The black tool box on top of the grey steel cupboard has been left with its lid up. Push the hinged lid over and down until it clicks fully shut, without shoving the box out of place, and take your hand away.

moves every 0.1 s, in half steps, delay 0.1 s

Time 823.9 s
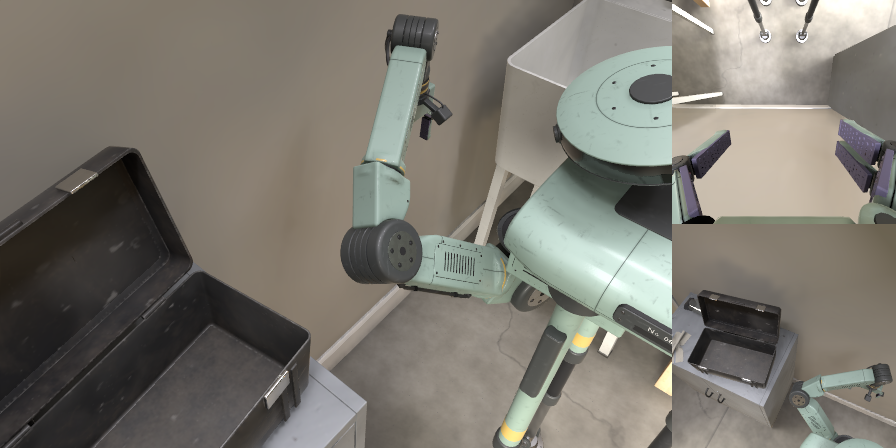C546 R532690478500600500432500426120e516673401

hold
R500496500
R500488500e500488500
R500478500e500476500
R500468500e499466498
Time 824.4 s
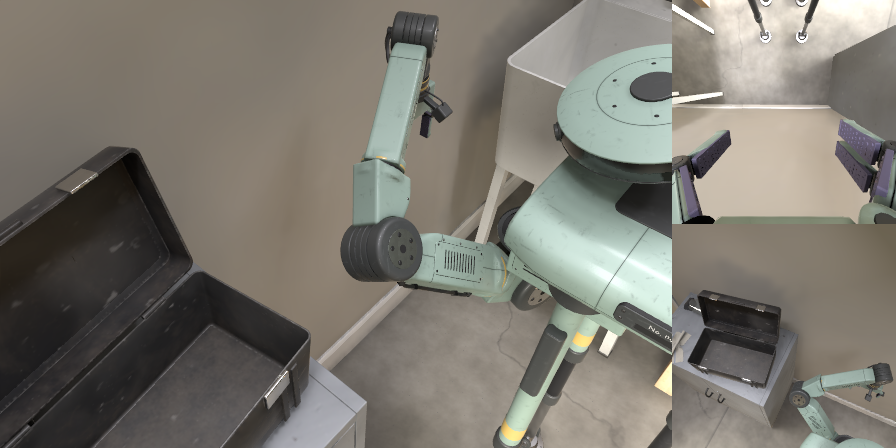C546 R532686478500600500432500426120e516670401

R500460500e500460500
R500450500e501454502
R500448500e501454504
R500454500e501458502
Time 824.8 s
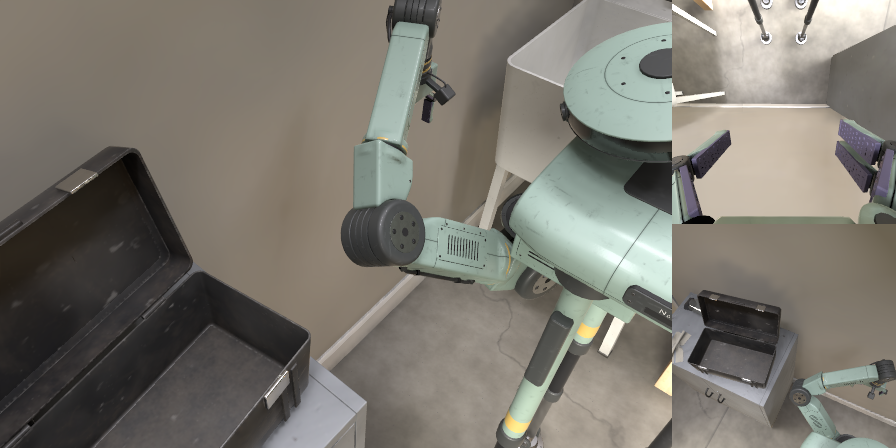C546 R532675478500600500432500426120e516661401

R500460500e500460500
R500462500e500460500
R500458500e500458500
R500458500e500458500
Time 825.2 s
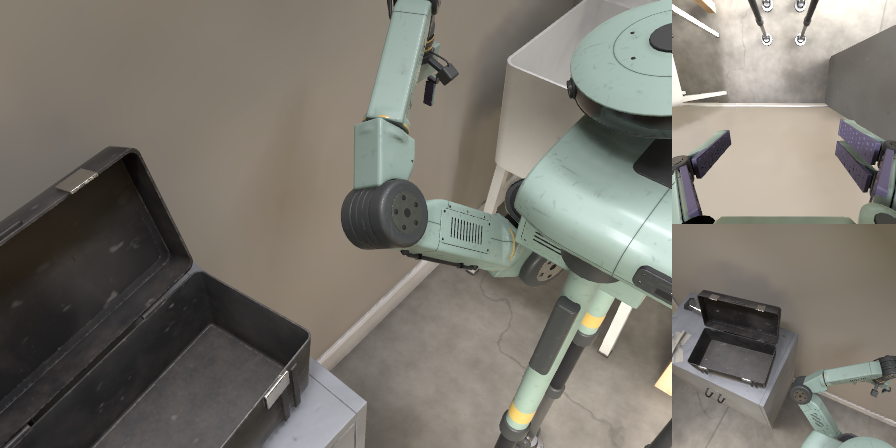C546 R532668478500600500432500426120e516652401

R500458500e500458500
R500458500e500458500
R500460500e500458500
R500460500e500458500
